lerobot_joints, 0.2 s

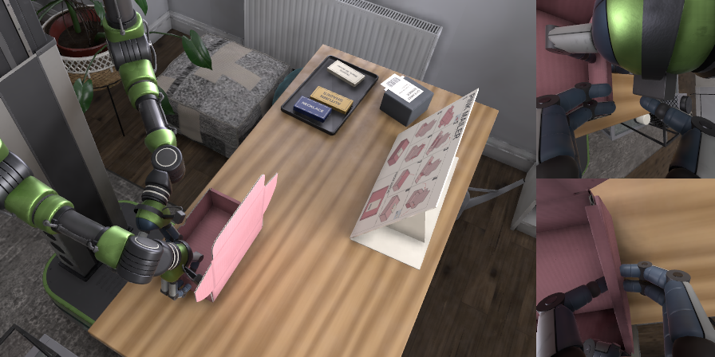R joints -4 -3 91 40 -79 90, 469 -128 830, 11 -1 -99, -5 -100 0, 4, tips 0 -20 128, 12 1 129, -12 2 130. L joints -37 -11 92 87 -37 60, 408 -135 893, 46 -55 -70, -12 -82 57, 32, tips 0 27 129, 12 -25 131, -12 -19 127. Torso joints 732. Base. Camera 850 -450 1900, -28 53 -80, 86 51 3
{"right_j1.pos": -3.8, "right_j2.pos": -2.7, "right_j3.pos": 90.5, "right_j4.pos": 39.6, "right_j5.pos": -79.0, "right_j6.pos": 89.7, "right_grip.pos": 3, "right_thumb_x.pos": 0.0, "right_thumb_y.pos": -19.6, "right_thumb_z.pos": 127.7, "right_index_x.pos": 11.5, "right_index_y.pos": 0.7, "right_index_z.pos": 129.3, "right_middle_x.pos": -11.5, "right_middle_y.pos": 2.0, "right_middle_z.pos": 130.1, "left_j1.pos": -36.7, "left_j2.pos": -11.5, "left_j3.pos": 91.6, "left_j4.pos": 86.7, "left_j5.pos": -36.9, "left_j6.pos": 60.1, "left_grip.pos": 25, "left_thumb_x.pos": 0.0, "left_thumb_y.pos": 26.6, "left_thumb_z.pos": 129.5, "left_index_x.pos": 11.5, "left_index_y.pos": -25.3, "left_index_z.pos": 130.5, "left_middle_x.pos": -11.5, "left_middle_y.pos": -19.1, "left_middle_z.pos": 127.5, "t1.pos": 732.1, "forward.pos": 0.0, "left.pos": 0.0, "turn_left.pos": 0.0}

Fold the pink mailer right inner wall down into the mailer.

{"right_j1.pos": -3.6, "right_j2.pos": -2.5, "right_j3.pos": 90.7, "right_j4.pos": 39.8, "right_j5.pos": -79.5, "right_j6.pos": 90.2, "right_grip.pos": 0, "right_thumb_x.pos": 0.0, "right_thumb_y.pos": -5.2, "right_thumb_z.pos": 119.3, "right_index_x.pos": 11.5, "right_index_y.pos": -8.2, "right_index_z.pos": 124.2, "right_middle_x.pos": -11.5, "right_middle_y.pos": -13.1, "right_middle_z.pos": 117.0, "left_j1.pos": -36.8, "left_j2.pos": -11.0, "left_j3.pos": 88.1, "left_j4.pos": 92.4, "left_j5.pos": -36.7, "left_j6.pos": 53.9, "left_grip.pos": 37, "left_thumb_x.pos": 0.0, "left_thumb_y.pos": 26.5, "left_thumb_z.pos": 129.5, "left_index_x.pos": 11.5, "left_index_y.pos": -24.8, "left_index_z.pos": 130.5, "left_middle_x.pos": -11.5, "left_middle_y.pos": -49.1, "left_middle_z.pos": 137.5, "t1.pos": 731.2, "forward.pos": 0.0, "left.pos": 0.1, "turn_left.pos": 0.0}
